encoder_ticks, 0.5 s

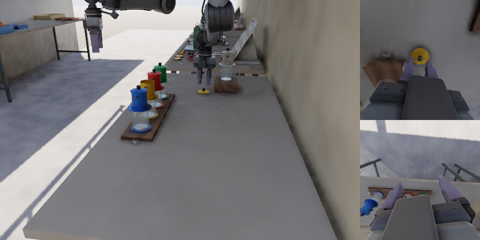R joints 19 -7 -40 82 33 -103 7, 463 6 241, 0 0 -100, 0 -100 0, 94. L joints -4 13 -97 88 24 -75 137, -11 -47 57, 0 0 -100, 89 -45 0, 32. Torso joints 697. Base. Camera 247 1301 469, -9 -91 -41, -99 10 0
2262,1971,1598,2979,2425,880,2128,94,1998,2192,941,3051,2322,1197,3606,32,697,0,0,2048

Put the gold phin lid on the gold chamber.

2262,1971,1598,2979,2425,881,2128,94,1986,2178,967,2991,2280,1243,3626,32,698,0,0,2048
